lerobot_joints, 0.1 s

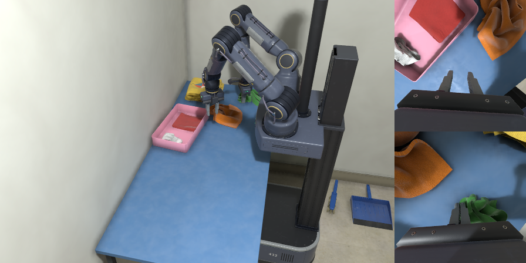R joints 12 55 -31 123 -42 -9 -11, 302 -363 14, 3 -5 -100, 41 -91 6, 2. L joints -24 52 6 104 -37 40 4, 408 -2 152, 0 0 -100, -83 -56 0, 35. Torso joints 592. Base. Camera 48 1450 1159, 23 -76 -60, -96 -27 -3
{"right_j1.pos": 12.1, "right_j2.pos": 54.8, "right_j3.pos": -31.3, "right_j4.pos": 122.5, "right_j5.pos": -42.0, "right_j6.pos": -8.6, "right_j7.pos": -10.7, "right_grip.pos": 1, "left_j1.pos": -23.8, "left_j2.pos": 52.0, "left_j3.pos": 6.1, "left_j4.pos": 104.1, "left_j5.pos": -36.6, "left_j6.pos": 39.9, "left_j7.pos": 3.8, "left_grip.pos": 32, "t1.pos": 591.8, "forward.pos": 0.0, "left.pos": 0.0, "turn_left.pos": 0.0}

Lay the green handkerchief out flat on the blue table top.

{"right_j1.pos": 12.5, "right_j2.pos": 54.6, "right_j3.pos": -31.0, "right_j4.pos": 122.4, "right_j5.pos": -42.2, "right_j6.pos": -8.2, "right_j7.pos": -10.7, "right_grip.pos": 0, "left_j1.pos": -24.0, "left_j2.pos": 52.0, "left_j3.pos": 5.9, "left_j4.pos": 104.1, "left_j5.pos": -36.4, "left_j6.pos": 39.8, "left_j7.pos": 4.4, "left_grip.pos": 32, "t1.pos": 591.7, "forward.pos": -0.1, "left.pos": 0.1, "turn_left.pos": 0.0}
